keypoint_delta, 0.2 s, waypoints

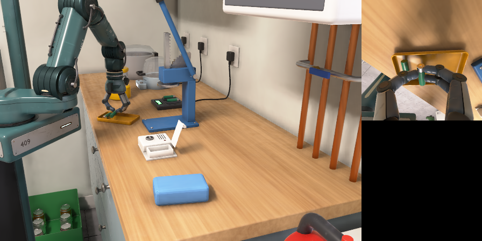R -239 409 1232, -2 100 -3, 94 1 -33, 8, tips 0 -12 109, 10 10 109, -10 10 110. Camera 1345, 0 34 94, 100 0 0

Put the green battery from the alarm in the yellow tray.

R500510500509500497494500503t500504497i500496498m500496498
